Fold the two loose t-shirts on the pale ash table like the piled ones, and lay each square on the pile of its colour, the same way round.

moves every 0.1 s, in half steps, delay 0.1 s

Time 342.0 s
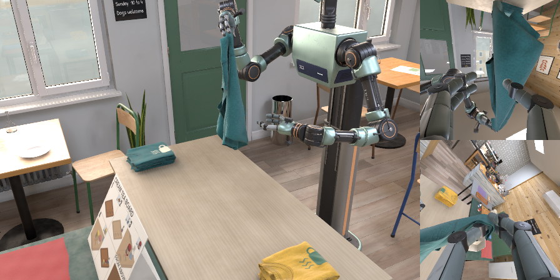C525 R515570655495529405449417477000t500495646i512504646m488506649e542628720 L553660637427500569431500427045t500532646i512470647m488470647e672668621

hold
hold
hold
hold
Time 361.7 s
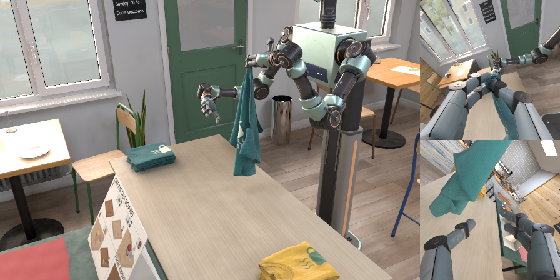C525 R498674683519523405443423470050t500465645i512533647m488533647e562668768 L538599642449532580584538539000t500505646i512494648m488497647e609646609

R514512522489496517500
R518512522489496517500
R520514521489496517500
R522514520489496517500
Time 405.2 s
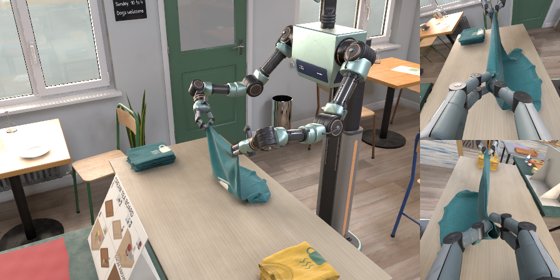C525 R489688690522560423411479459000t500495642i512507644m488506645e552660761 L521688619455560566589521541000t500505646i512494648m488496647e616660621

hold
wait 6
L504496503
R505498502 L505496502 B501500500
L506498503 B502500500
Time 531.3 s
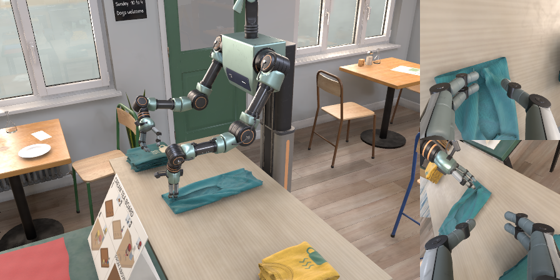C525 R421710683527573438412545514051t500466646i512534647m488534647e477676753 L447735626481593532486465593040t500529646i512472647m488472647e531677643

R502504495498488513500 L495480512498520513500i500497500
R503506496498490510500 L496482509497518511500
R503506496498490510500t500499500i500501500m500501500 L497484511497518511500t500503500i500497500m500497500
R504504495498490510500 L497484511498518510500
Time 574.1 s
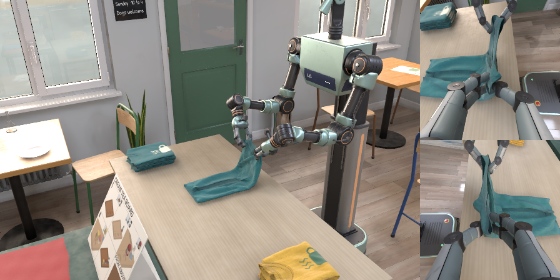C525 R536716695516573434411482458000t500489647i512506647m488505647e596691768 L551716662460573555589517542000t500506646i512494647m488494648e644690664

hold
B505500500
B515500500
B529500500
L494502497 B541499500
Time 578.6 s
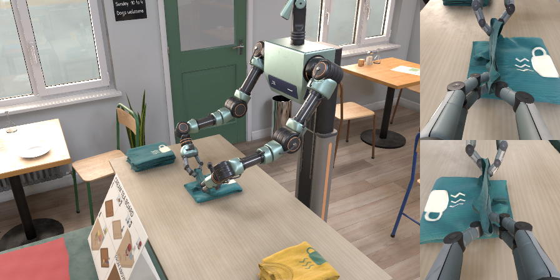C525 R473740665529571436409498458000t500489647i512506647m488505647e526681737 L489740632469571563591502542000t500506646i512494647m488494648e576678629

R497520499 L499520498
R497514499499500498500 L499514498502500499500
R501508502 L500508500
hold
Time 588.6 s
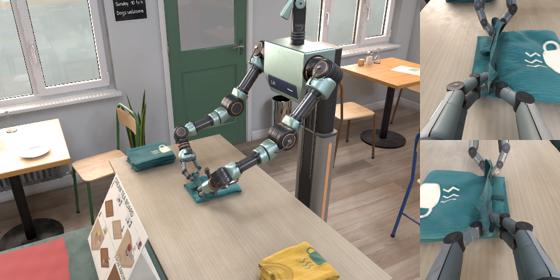C525 R470744664526571434410493458002t500489645i512508646m488508646e524679736 L484744630466570562591507542000t500508645i512492646m488492647e572674627

R497494499496500509500t500494500i500508500m500508500 L498494501496500509500t500509501i500493500m500492500
R497494499496500509500t500488500i500512500m500512500 L497494499496500509500t500515500i500488500m500487500
R497496499496500509500t500496500i500504500m500504500 L497494499496500509500t500504500i500497500m500496500
R496494497496500509500t500490500i500510500m500510500 L497496499496500509500t500508500i500491500m500491500
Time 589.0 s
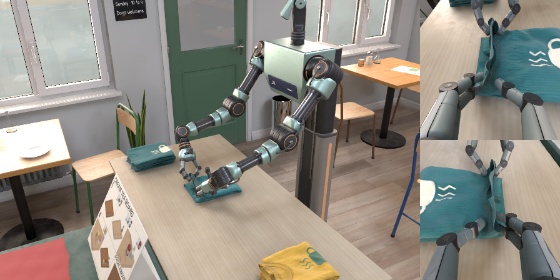C525 R469743663521570432410486458022t500480645i512519646m488518646e526680737 L483744629462570560590514542022t500521645i512482646m488482646e574677628

R496494497496500509500t500496500i500504500m500505500 L496494497496500509500t500503500i500495500m500496500
R493494495496500509500t500491500i500509500m500509500 L491494496496500509500t500509500i500490500m500490500
R490496494495500507500t500496500i500504500m500504500 L491496496496500509500t500503500i500496500m500496500
R486496494495500507500t500495500i500506500m500506500 L487496493496500509500t500506500i500494500m500494500
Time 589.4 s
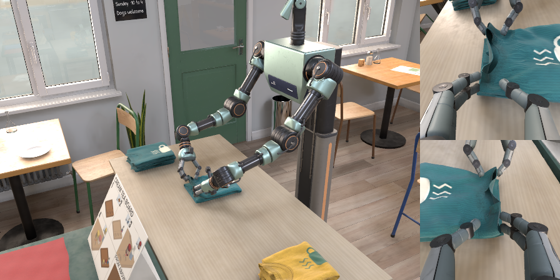C525 R467743662517569430412479458037t500472645i512526647m488526646e527681737 L481743629457569558589520541036t500527645i512474647m488474647e575677628

R486496494496500509500t500496500i500504500 L487496493496500509500
R486496494496500509500t500497500 L486496494496500509500t500504500i500496500m500496500
R487496493496502509500t500498500i500502500m500502500 L486496494496500509500i500497500m500497500
R488496495496502509500 L486494494496500509500
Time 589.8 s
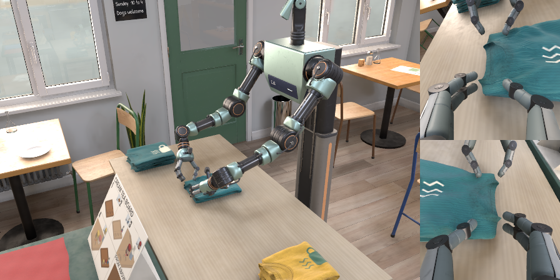C525 R464742661513568428413473459045t500468645i512531647m488531646e525680737 L478743627453568556587527540045t500532645i512470647m488470647e573676627

R487494493496500509500t500498500i500502500m500502500 L487494493496498509500t500502500i500498500m500498500
R487494493496500509500 L488494495496500509500
R486494494496500509500i500502500m500502500 L488494495496500509500t500502500i500498500m500498500
R488496495496500509500 L487494493496500509500i500499500m500499500
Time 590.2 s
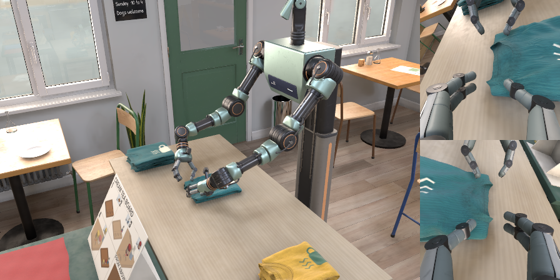C525 R460742659508566426415466460049t500466645i512532647m488532646e524679736 L475742625448567554585534539049t500534645i512468647m488468647e572675627

R486494494496500509500t500499500m500502500 L488496495496500509500i500498500m500498500
R487494493496500509500i500501500 L487494493496500509500t500501500i500499500m500499500
R488492495496500509500t500496500i500503500m500503500 L490492494496500509500t500503500i500497500m500497500
R491480500 L494480494
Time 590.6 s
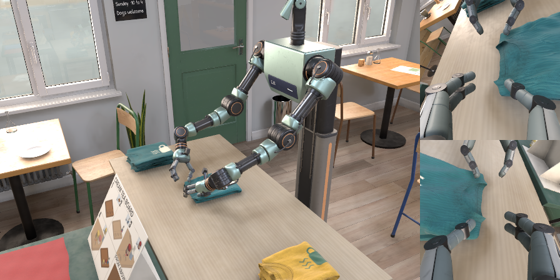C525 R457741657504564424417460461051t500466645i512533647m488534646e523678735 L471742624444565552583540539051t500535645i512466647m488466647e571673626

R497468506t500496500i500504500m500504500 L502468495t500504500i500496500m500496500
R502458512503502501500t500496500i500504500m500504500 L508456494497498499500t500504500i500496500m500496500
R505452518506502499500t500496500i500504500m500504500 L517450493495498496500t500504500i500496500m500496500
R510450524511504499500t500496500i500505500m500505500 L526450493495496491500t500505500i500495500m500495500
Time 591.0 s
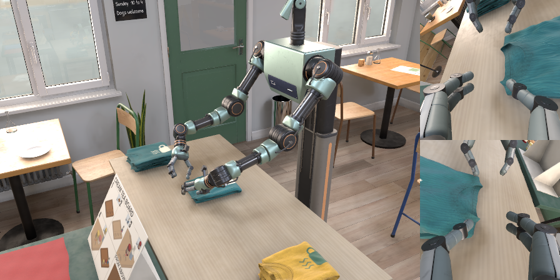C525 R456735659502565424418458462059t500461645i512537647m488538646e526681738 L471735622443565550582542538059t500539645i512463647m488462647e575677628

R516454530512504498500t500496500 L536454495494496489500
R525458534512504498500t500496500i500505500m500505500 L543458495493496488500t500505500i500495500m500495500
R526464536512504498500t500496500 L544464497494496489500
R527470533511504499500t500496500i500504500m500504500 L542468498495496491500t500504500i500496500m500496500
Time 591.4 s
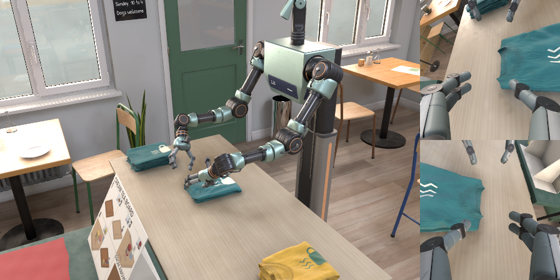C525 R460726665501571430416463461069t500456645i512542647m488542646e532685741 L479726621447572546584537539069t500544645i512458647m488458647e582683630

R521476527508502498500 L537476501495496491500t500502500
R513484516 L521486500
R506494506502500499500 L507494501
hold
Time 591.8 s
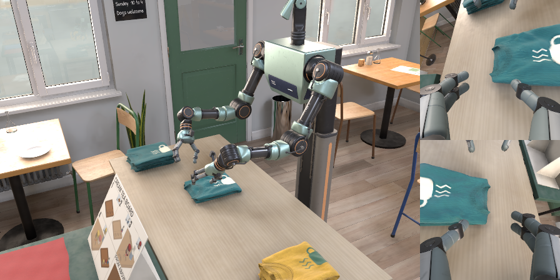C525 R463722670501575433415466460075t500453645i512545647m488545646e534686743 L485722621450575543585534540074t500546645i512455647m488455647e585685631

hold
R511502499501500497500t500502500i500499500m500499500 L506504508502500499500t500499500i500501500m500501500
R520508499502502495500 L513508516503500496500
R529514498502502495500 L519514524504498495500
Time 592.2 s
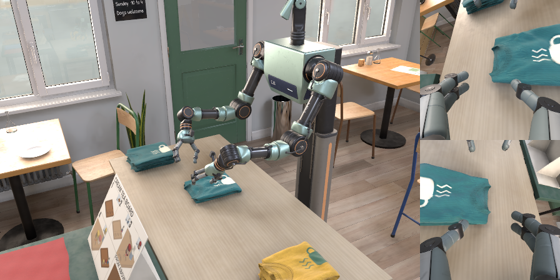C525 R464723670502575434414467460074t500454645i512545647m488545646e535687743 L485723621450575543585533540074t500546645i512455647m488455647e586685632

R533518498501502493500 L520516525505498493500
R536520499502502490500 L525520530507498492500
R538520498502502490500 L523520531507498492500
R539522497502502490500 L524522533507498492500
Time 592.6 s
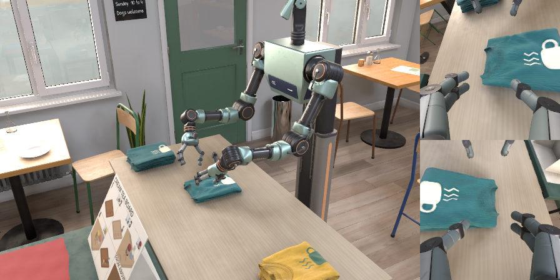C525 R471727669505576435412473461072t500455645i512544647m488545646e540689742 L490727627454576546586527543073t500545645i512455647m488455647e589687636

R541524496503502489500 L527524533507498492500
R542526498503502489500 L529524534507498492500
R542524498501504488500 L527524533507498492500
R542522498501504488500 L524522533507498492500
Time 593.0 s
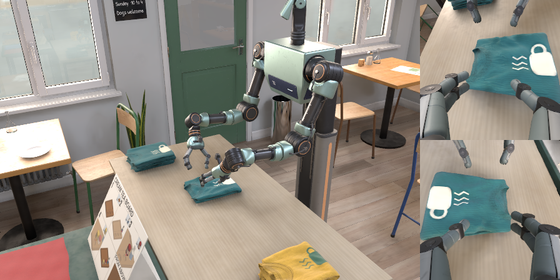C525 R479732668510576436409480462072t500455645i512544647m488545646e545690742 L495732633457576549587520545073t500545645i512455647m488455647e592689640

R539520497502502490500 L526522532507498492500
R537520496503502492500 L525520530505498493500
R533520498503502492500 L521518527505498493500
R529516498503502492500 L517516523506498494500
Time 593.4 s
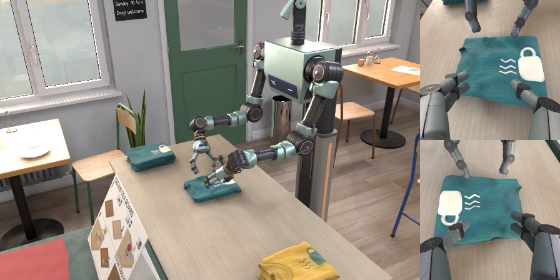C525 R487737668514576437408487464072t500455645i512544647m488545646e550691741 L500737640461576551587513547073t500545645i512455647m488455647e595691644

R524516499501500493500 L517516518504498495500
R513520500500500496500 L510520511
R507526501 L505526504
R501528502 L501528502
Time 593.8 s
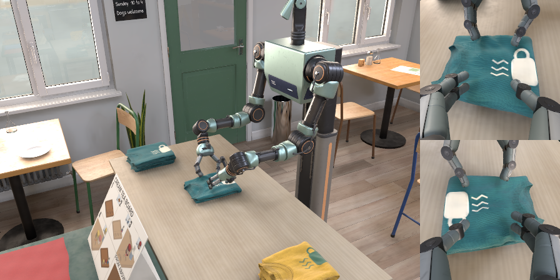C525 R491741667517576437407491465072t500455645i512544647m488545646e551692741 L502742643462576553587509549073t500545645i512455647m488455647e596691645

R500524500 L502524499
R501518502 L502518499
R501512502 L502512499
R501508502 L501508502
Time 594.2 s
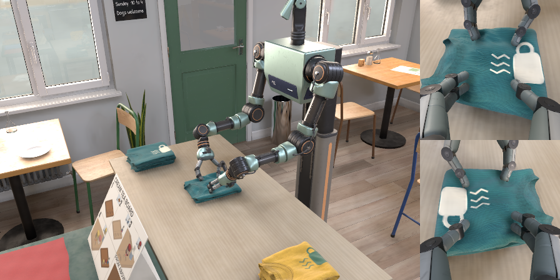C525 R491746667517576437407491465072t500455645i512544647m488545646e551691741 L502747643462576553587509549073t500545645i512455647m488455647e596691645

R500504500 L501506502
R503502501
hold
R503500501
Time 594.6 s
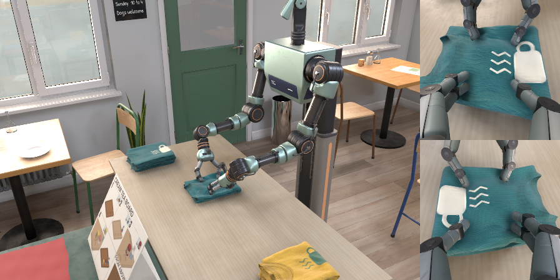C525 R491747667517576437407491465072t500455645i512544647m488544646e551691741 L502748643462576553587509549073t500545645i512455647m488456647e596691645

hold
Rm500499501 Lm500501500
hold
Lt500499500
hold
hold
hold
hold
hold
Rm500500499
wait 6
Lt500500501
hold
R500500500
R500502500m500500501 L503502501
R501502502
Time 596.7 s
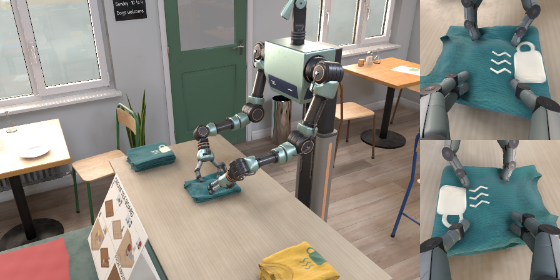C525 R491748667517576437407491465072t500455645i512544647m488544646e551691741 L502748643462576553587509549072t500545646i512455647m488456647e596691645

Rm500501501
Lt500500499
Rt500499501
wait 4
Rm500500499
hold
Rt500500499
B499500500
B498500500
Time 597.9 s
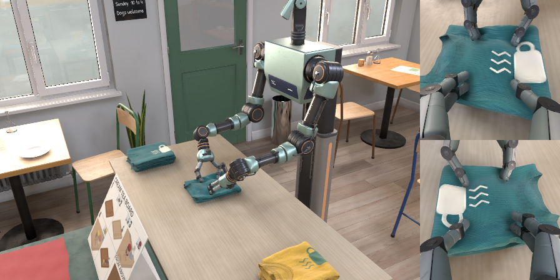C525 R491748668517576437407491465072t500455646i512544647m488544646e551691741 L502748643462576553587509549072t500545645i512455647m488456647e596691645

hold
Lm500500501 B498500500
Lt500501501 B497500500
Rm500500501 B496500500
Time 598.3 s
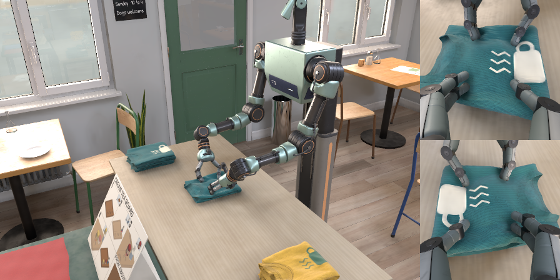C525 R491748668517576437407491465072t500455645i512544647m488544646e551691741 L503748643462576553587509549072t500544645i512455647m488455647e597691645

Lm500501500 B496500500
Lt500502500 B496500500
B496500500
Rt500499501m500498500 Lm500501500 B496500500
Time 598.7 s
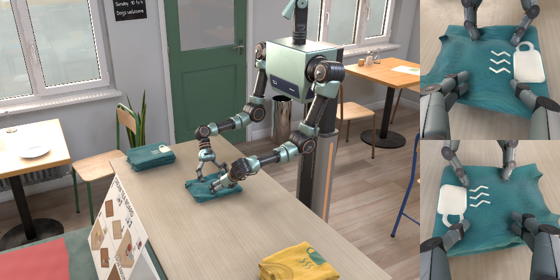C525 R493748669517576437407491465072t500455645i512544647m488545647e553691742 L504748644462576553587509549072t500544646i512455647m488456647e598691646

Lm500501499 B495500500
Rt500498501 B495500500
Rm500498500 Lm500501499 B495500500
Lm500501500 B495500500
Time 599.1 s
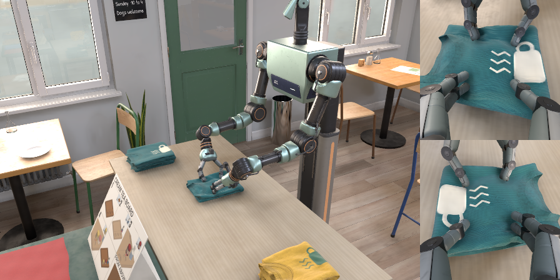C525 R494748669517576437407491465073t500455646i512544647m488545647e555691743 L506748645462576553587509549072t500545646i512455647m488456646e600691647

Ri500499500 B494501500
Rt500504499i500496500m500497500 B494501500
Rt500508499i500494500m500494500 B495500500
Rt500509499i500493500m500493500 Lt500502499 B495500500
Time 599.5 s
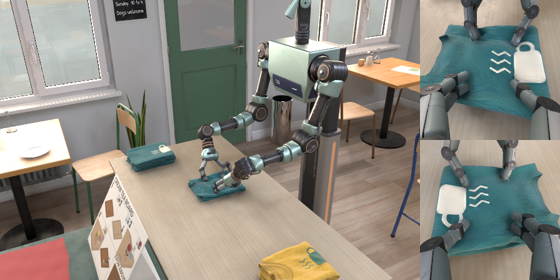C525 R497748670517576437407491465070t500456646i512543647m488544647e557691744 L508748646462576553587509549072t500545646i512455647m488456646e602691648

B494500500
Ri500496500m500495500 B494500500
Rt500502500i500497500m500495500 B494500500
B495500500
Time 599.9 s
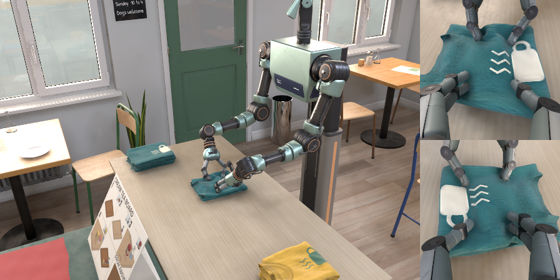C525 R499748671517576437407491465057t500463645i512537647m488539647e559691745 L510748647462576553587509549073t500546645i512455647m488456646e604691649

Ri500498500 B495500500
Lt500501501 B495500500
B495500500
Lt500500501 B495500500
